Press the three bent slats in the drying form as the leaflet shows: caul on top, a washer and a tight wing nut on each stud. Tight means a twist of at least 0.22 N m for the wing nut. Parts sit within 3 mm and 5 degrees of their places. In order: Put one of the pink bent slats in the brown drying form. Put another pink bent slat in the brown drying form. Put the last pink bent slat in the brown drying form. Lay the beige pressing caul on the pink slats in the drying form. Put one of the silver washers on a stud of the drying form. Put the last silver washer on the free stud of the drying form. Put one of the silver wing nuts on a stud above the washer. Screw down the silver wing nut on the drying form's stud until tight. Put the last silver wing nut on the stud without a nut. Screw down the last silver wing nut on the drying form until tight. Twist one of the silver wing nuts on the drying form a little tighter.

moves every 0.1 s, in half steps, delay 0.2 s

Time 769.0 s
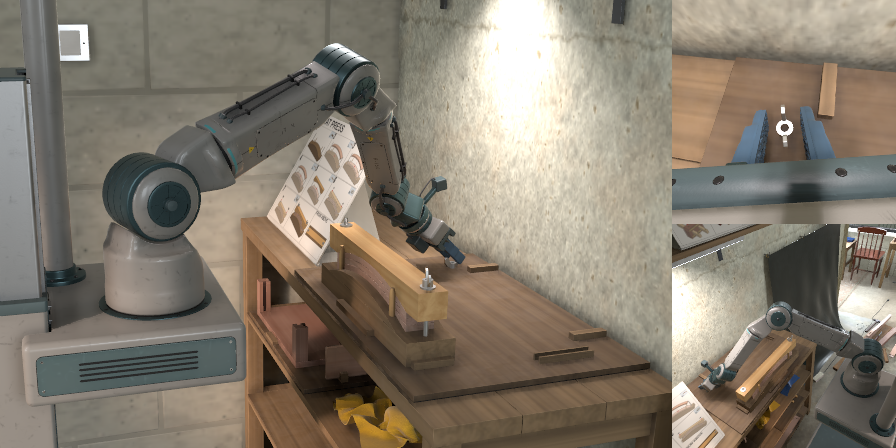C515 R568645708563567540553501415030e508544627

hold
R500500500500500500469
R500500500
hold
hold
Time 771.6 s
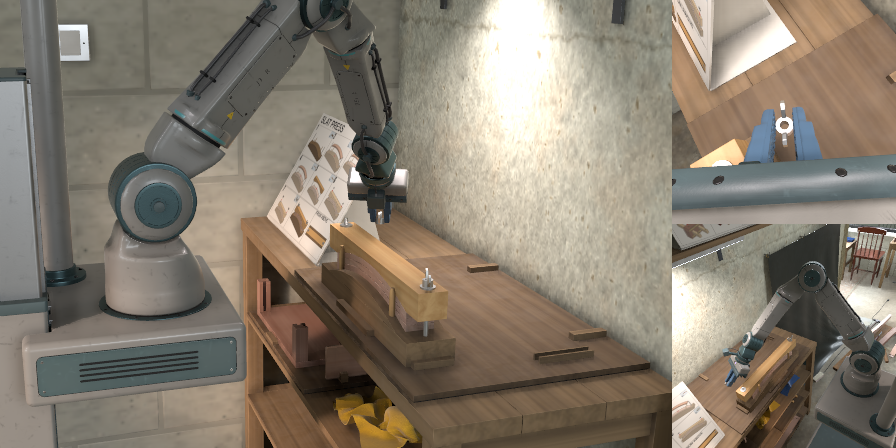C515 R523617687505576565600500492016e498509591

R450476479514470502500
R456482481512474502500
R470492484510480502500
R478500490506488502500
R490504496
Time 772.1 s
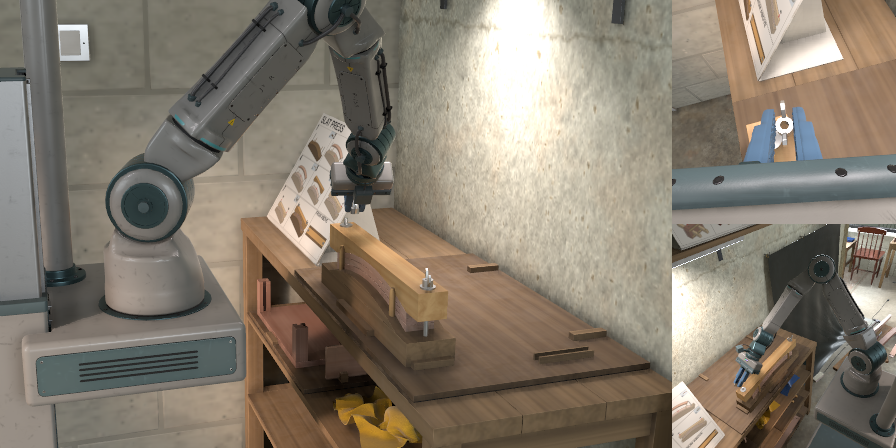C515 R512611682489569572599500515016e500509580

R496500498502498500500
hold
hold
hold
R498504500
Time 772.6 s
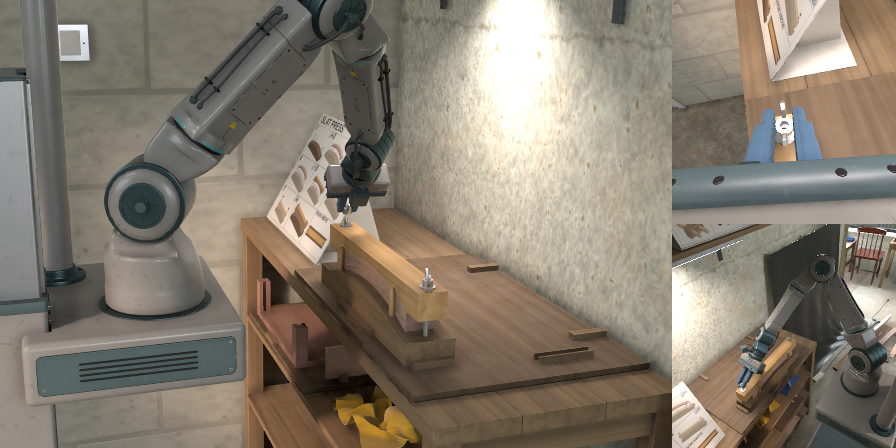C515 R509611680484566573598500521016e502510578

R496508500498500500500
R496510500
R498510500
R500510498
R500510498
R500510500
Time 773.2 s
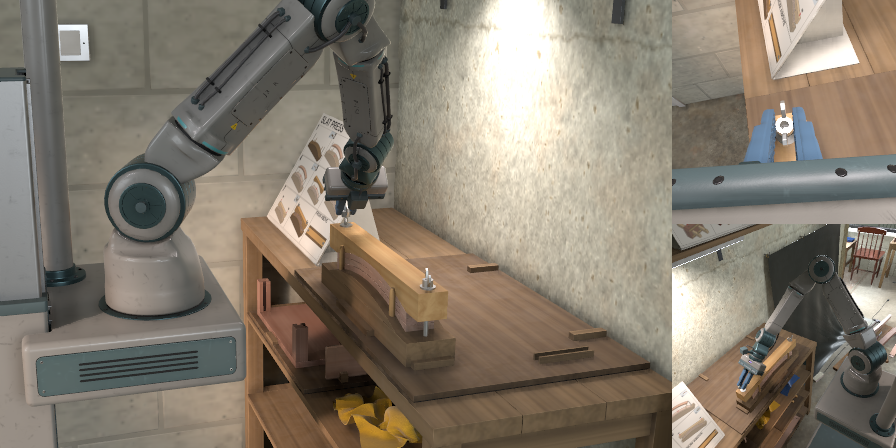C515 R509613681484567573598501521016e503511578

R500512500
R500510500
hold
hold
R500500500
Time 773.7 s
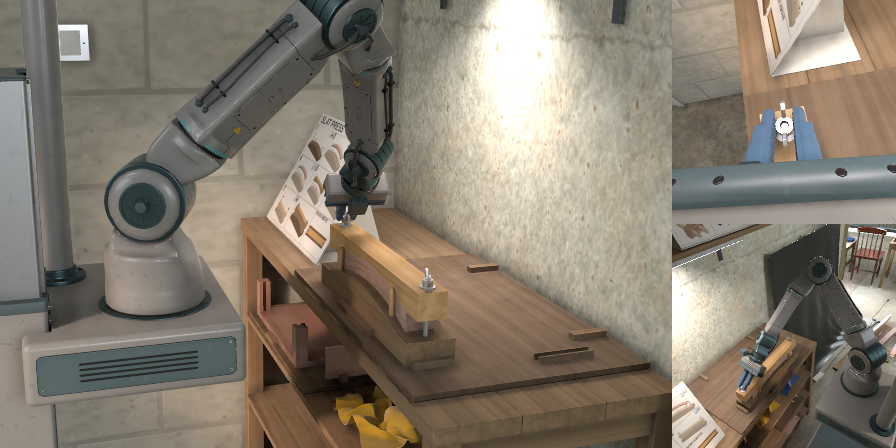C515 R509615680484567573598501521016e506513577

hold
hold
hold
R500500500500500500538
hold
hold
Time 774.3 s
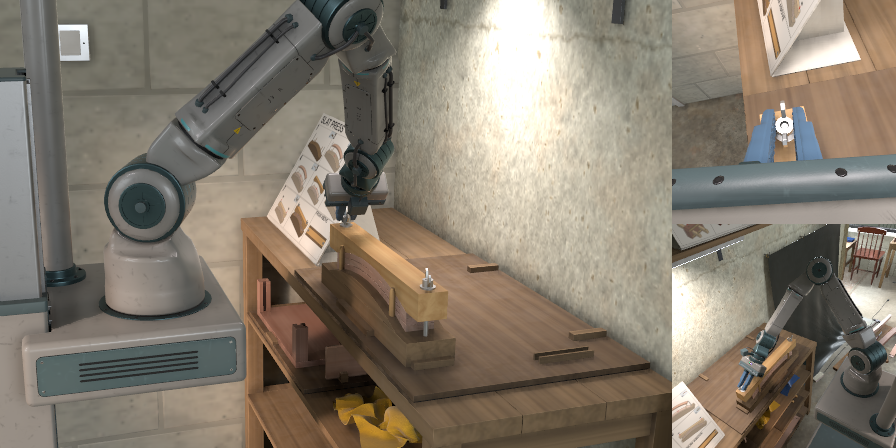C515 R509615680484567573598501521016e505513578

hold
hold
R492492494
R484482484
R480482470498488498500
R481492458496474498500
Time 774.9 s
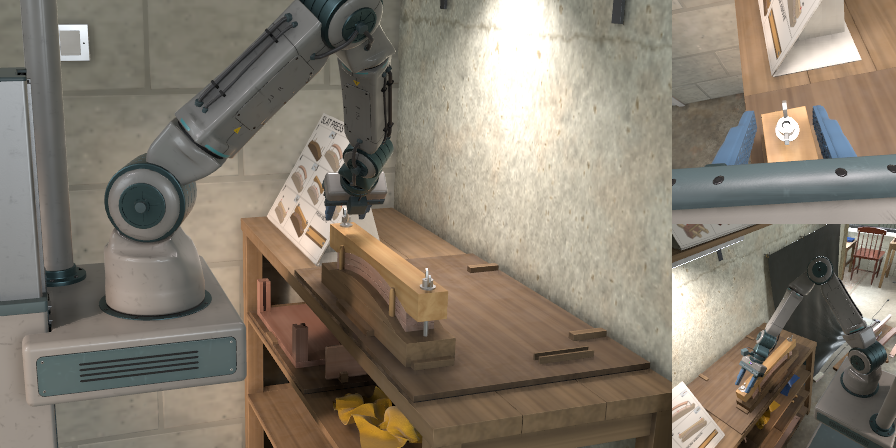C515 R508614680484567573598501521054e505513577

R475500458492464498500
R467502467492462498500
R462500483492462496500
R460502499492462496500
R468502517492462496500
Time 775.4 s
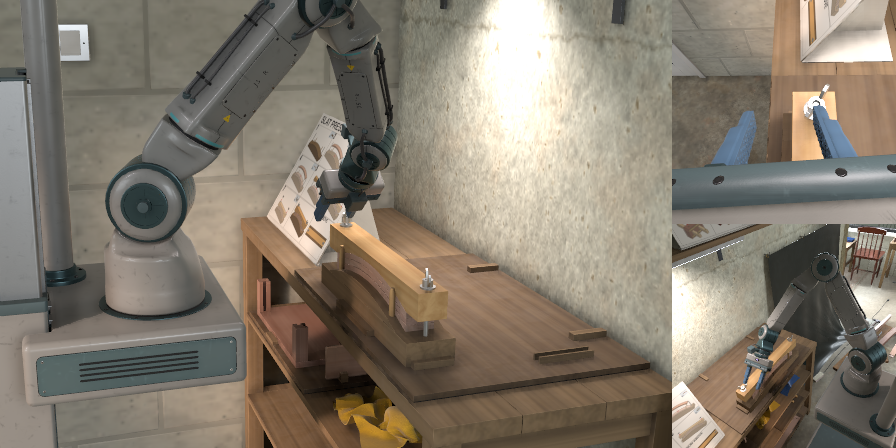C515 R502613671469570564590500544055e497506580

R480504528492462496500
R497506534492460496500
R515504534494462496500
R534502523494462494500
R544502511496462492500
